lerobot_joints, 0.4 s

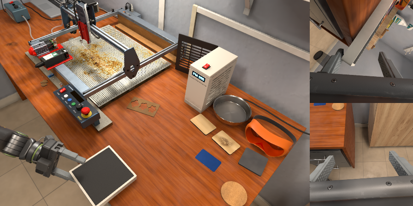R joints 3 24 102 55 -67 135, 517 -251 230, 52 51 -68, 73 -68 5, 110. L joints -35 1 71 -34 41 -41, 236 215 33, 92 -22 -31, 37 36 86, 70. Torso joints 888. Camera 477 -111 704, -1 68 -73, 100 3 2
{"right_j1.pos": 3.4, "right_j2.pos": 24.0, "right_j3.pos": 101.6, "right_j4.pos": 54.7, "right_j5.pos": -67.0, "right_j6.pos": 134.5, "right_grip.pos": 100, "left_j1.pos": -35.5, "left_j2.pos": 0.9, "left_j3.pos": 70.9, "left_j4.pos": -34.0, "left_j5.pos": 40.6, "left_j6.pos": -40.7, "left_grip.pos": 64, "t1.pos": 888.4}

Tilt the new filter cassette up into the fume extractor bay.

{"right_j1.pos": 3.4, "right_j2.pos": 24.0, "right_j3.pos": 101.6, "right_j4.pos": 54.7, "right_j5.pos": -67.0, "right_j6.pos": 134.5, "right_grip.pos": 100, "left_j1.pos": -40.8, "left_j2.pos": 1.0, "left_j3.pos": 84.0, "left_j4.pos": -41.5, "left_j5.pos": 35.3, "left_j6.pos": -31.3, "left_grip.pos": 27, "t1.pos": 888.4}
